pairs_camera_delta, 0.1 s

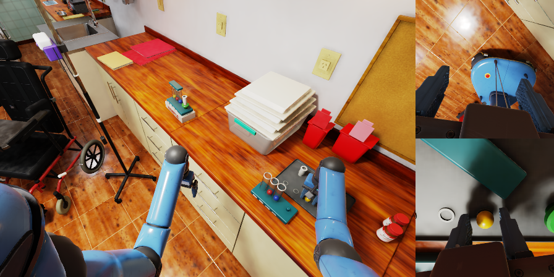R 435 255 863, 0 69 72, 79 45 -43, 40. L -103 213 828, 0 69 73, 96 20 -19, 94. Base. Camera 829, 0 -69 -73

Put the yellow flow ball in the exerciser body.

R: position x=+0 y=+3 z=+3 rotation rx=+0.1 ry=+0.0 rz=+0.0 | L: position x=+0 y=+0 z=+0 | base forward=+0 left=+0 turn_left=+0.0
